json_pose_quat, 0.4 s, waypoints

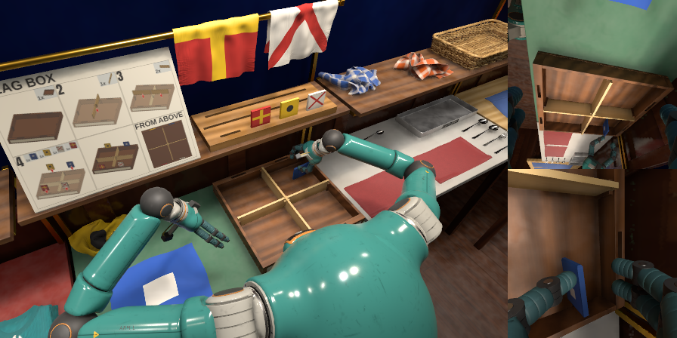R 548 -279 904, 53 12 -84, 84 0 54, 33, tips 0 -24 146, 12 26 147, -12 26 147. L 360 177 1024, 15 -49 -86, 98 21 5, 126, tips 0 75 145, 12 -74 147, -12 -74 147. Base. Camera -167 324 1795, 61 -34 -71, -48 -88 2
{"right": {"position": [0.548, -0.279, 0.904], "rotation": [0.156, 0.666, 0.689, 0.239], "gripper": 0.033, "thumb": [0.000, -0.024, 0.146], "index": [0.012, 0.026, 0.147], "middle": [-0.012, 0.026, 0.147]}, "left": {"position": [0.360, 0.177, 1.024], "rotation": [0.220, 0.611, 0.746, -0.148], "gripper": 0.126, "thumb": [0.000, 0.075, 0.145], "index": [0.012, -0.074, 0.147], "middle": [-0.012, -0.074, 0.147]}, "base": [0.000, 0.000, 0.000]}

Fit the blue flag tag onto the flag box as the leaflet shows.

{"right": {"position": [0.545, -0.321, 0.893], "rotation": [-0.021, 0.600, 0.708, 0.373], "gripper": 0.039, "thumb": [0.000, -0.029, 0.146], "index": [0.012, 0.028, 0.147], "middle": [-0.012, 0.028, 0.147]}}
